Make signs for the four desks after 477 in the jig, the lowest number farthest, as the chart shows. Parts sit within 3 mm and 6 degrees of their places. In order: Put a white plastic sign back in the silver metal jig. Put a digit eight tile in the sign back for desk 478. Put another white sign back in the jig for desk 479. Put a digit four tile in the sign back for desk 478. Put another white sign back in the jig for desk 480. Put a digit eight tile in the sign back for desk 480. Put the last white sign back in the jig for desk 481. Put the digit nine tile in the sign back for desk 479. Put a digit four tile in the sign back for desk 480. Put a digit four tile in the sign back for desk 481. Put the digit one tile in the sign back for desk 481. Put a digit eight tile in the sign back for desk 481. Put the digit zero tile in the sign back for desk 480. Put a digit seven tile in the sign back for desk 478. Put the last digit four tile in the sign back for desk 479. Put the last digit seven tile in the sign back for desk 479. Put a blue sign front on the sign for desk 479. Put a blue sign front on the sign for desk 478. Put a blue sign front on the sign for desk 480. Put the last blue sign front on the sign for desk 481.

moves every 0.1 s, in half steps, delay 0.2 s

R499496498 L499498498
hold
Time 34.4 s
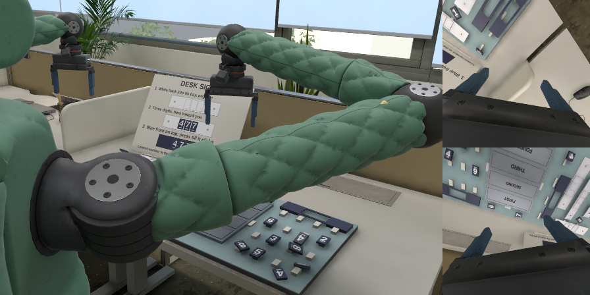C520 R510586531500600500400500509110e591551435 L381587607500600500400500509110e289548521

R497498497
hold
Re497494512 Le510502509
R498496500
Re498488510 Le510498509
Re498490510 Le510500509
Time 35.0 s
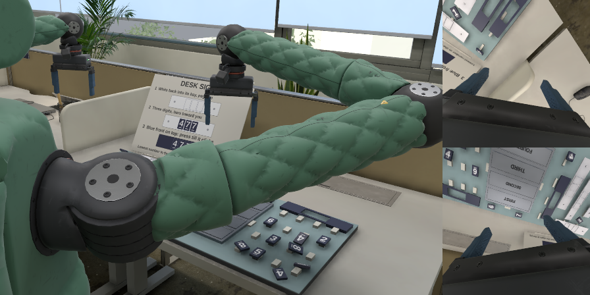C520 R510586531500600500400500509110e591550436 L381587607500600500400500509110e288547521

Re498486510 Le510494509
Re498486510 Le508494508
R499498498e498486510 L497498497e510494509
Re498484510 Le510492509
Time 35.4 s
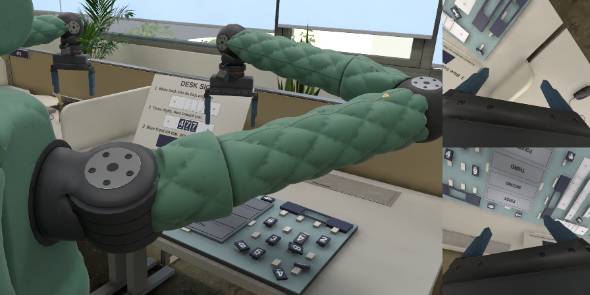C520 R510587531500600500400500509110e592547435 L381587607500600500400500509110e288545521

Re498482510 Le510492509
Re499478510 Le510490509
Re499478512 Le510490511
Re499476512 Le510488511
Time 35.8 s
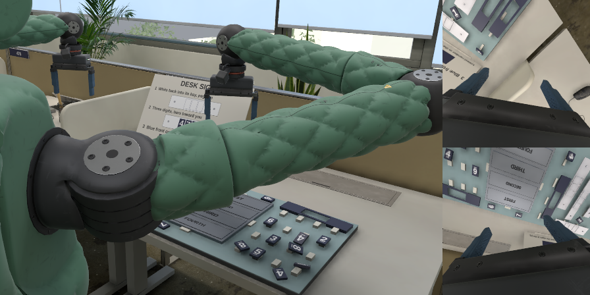C520 R510587531500600500400500509110e592543435 L381587607500600500400500509110e287541521

Re497474512 Le510486509
Re497476512 L498500500e510486509
Re497474512 Le510486509
Re497472512 Le510486509
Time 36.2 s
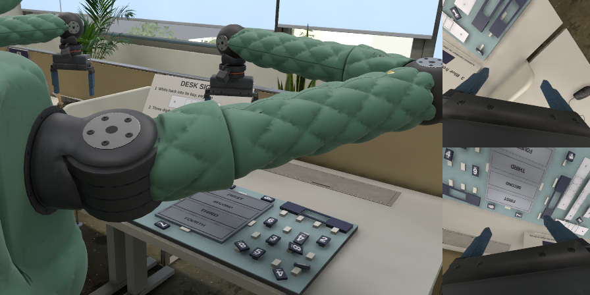C520 R510587531500600500400500509110e593538435 L381587607500600500400500509110e286537522

Re497476514 Le510488509
Re497476514 Le510488509
Re497474514 Le510488509
Re497474514 Le510488509
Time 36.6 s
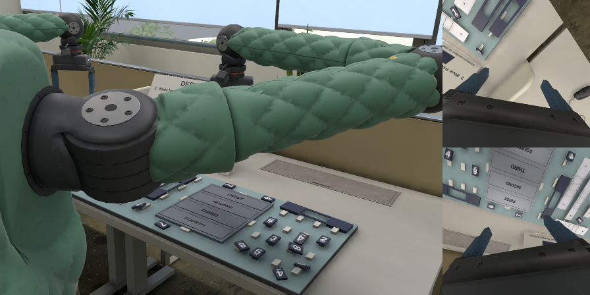C520 R510587531500600500400500509110e593532435 L381587607500600500400500509110e286533522

Re496474515 Le512486509
Re496472515 Le512484509
Re496470515 Le512484509
Re496468515 Le512482509
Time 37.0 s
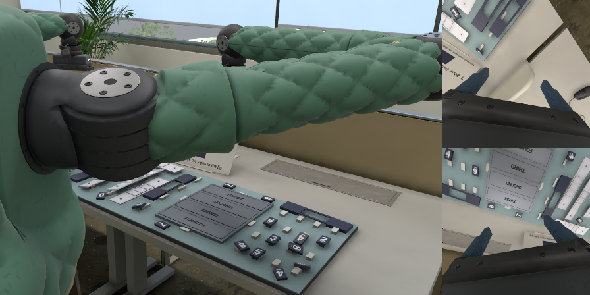C520 R510587531500600500400500509110e593526435 L381587607500600500400500509110e286528522

Re496468517 Le512482509
Re496466517 Le514482510
Re496466517 Le514482510
Re495466519 Le514482510
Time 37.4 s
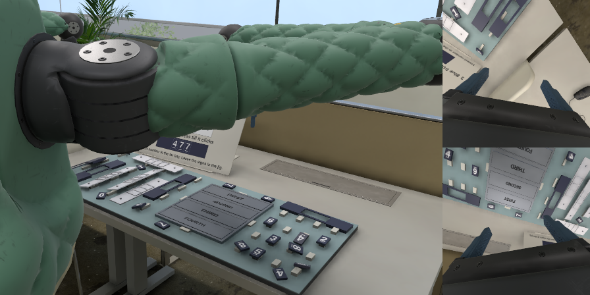C520 R510587531500600500400500509110e593519436 L381587607500600500400500509110e286523523

Re495466519 Le514482508
Re493468519 Le514482510
Re493470519 Le514484510
Re493472519 Le514486510
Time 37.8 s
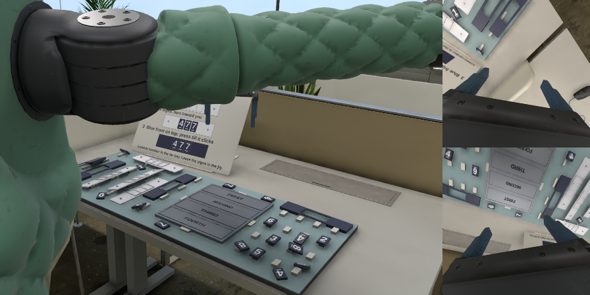C520 R510587531500600500400500509110e593512437 L381587607500600500400500509110e286517523

Re493474521 Le516488510
Re493472521 L499496498e516486508
Re493474521 Le516488508
Re493476521 Le516488508
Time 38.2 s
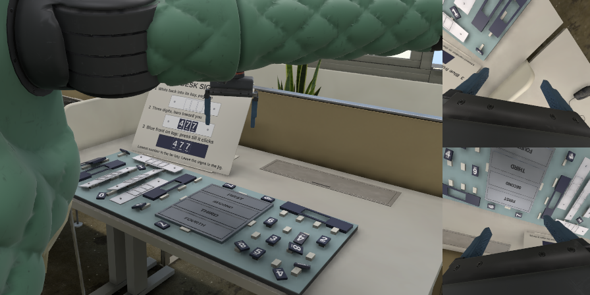C520 R510587531500600500400500509110e593506438 L381587607500600500400500509110e286513523

Re493476521 Le518488509
Re493476521 Le518490509
Re493478521 Le517492506
Re492476523 Le520486509
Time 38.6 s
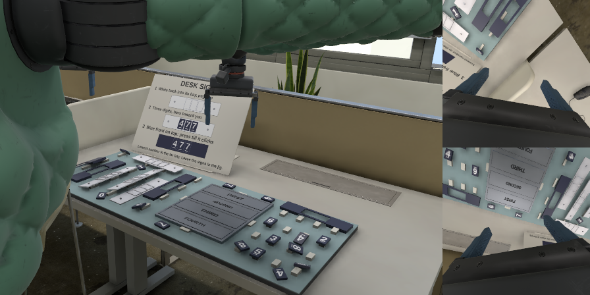C520 R510587531500600500400500509110e593500439 L381587607500600500400500509110e287509524

Re492472523 L499494498e519484507
Re490472524 Le521488507
Re490476522 Le521490507
Re490482522 Le519492507
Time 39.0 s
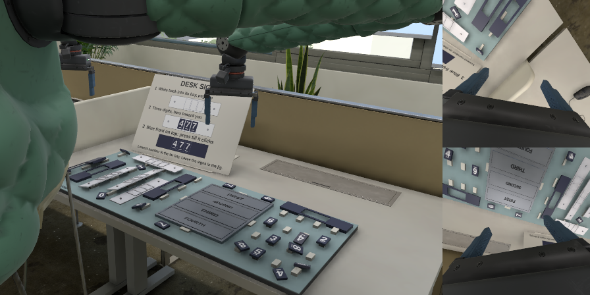C520 R510587530500600500400500509110e592495441 L381587607500600500400500509110e287504524

R497496497e491486520 Le519496507
Re493488519 Le519498507
Re493486519 Le519496507
R499496498e493490519 Le519500507
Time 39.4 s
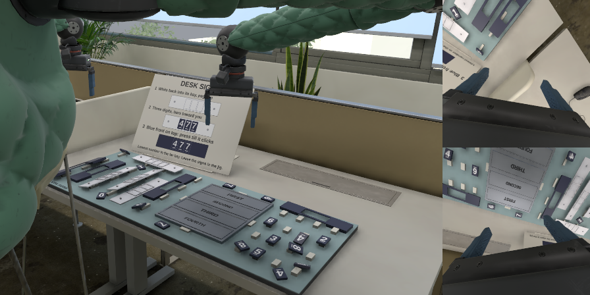C520 R510587531500600500400500509110e592491442 L381587607500600500400500509110e288501524

Re493492519 Le519502507
hold
Re494496517 Le519504507
hold
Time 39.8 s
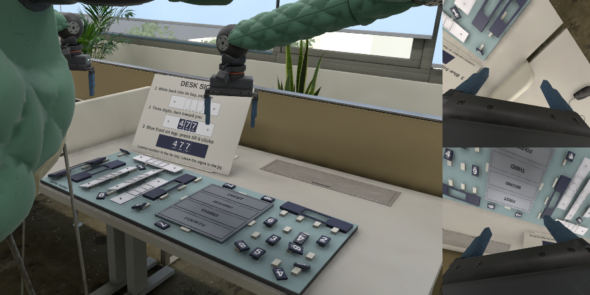C520 R510587531500600500400500509110e591488443 L381587607500600500400500509110e289500524

hold
L497498497
hold
hold
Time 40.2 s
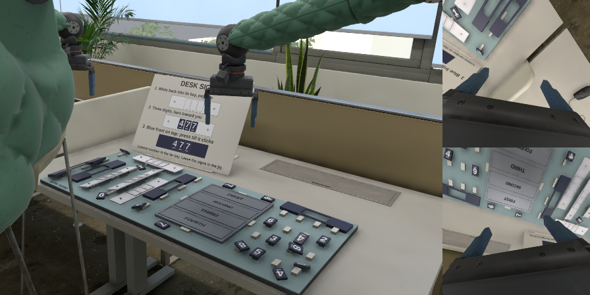C520 R510587531500600500400500509110e591488443 L381587607500600500400500509110e289499524

hold
R499504481500506500460 L506504485500504500460
R502514461500516500460 L518516470500508498460
R506532429500528500460 L537536445500514498460
R506546404500538500460e515520456 L549550428500520498460e525530508
